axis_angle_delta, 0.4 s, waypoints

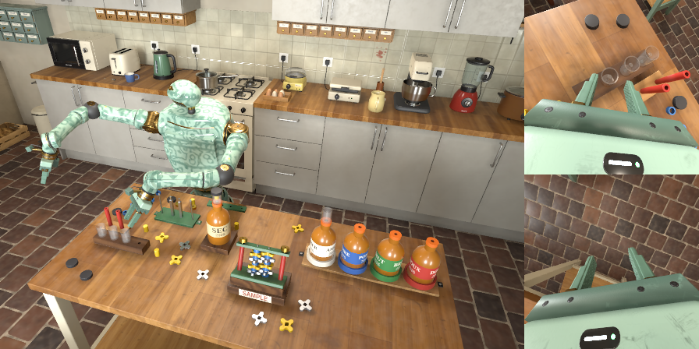R 526 -608 142, 21 -33 -92, -84 -55 1, 58. L 672 -48 130, 49 -42 -77, -65 -76 0, 48. Base. Camera 1614 782 1106, -81 -22 -54, -28 96 2

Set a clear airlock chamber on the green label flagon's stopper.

right position: 0.0 0.0 0.0
left position: 2.1 -1.5 -2.6; rotation: -0.36 0.92 0.13 0.5
base: 0.0 0.0 0.0
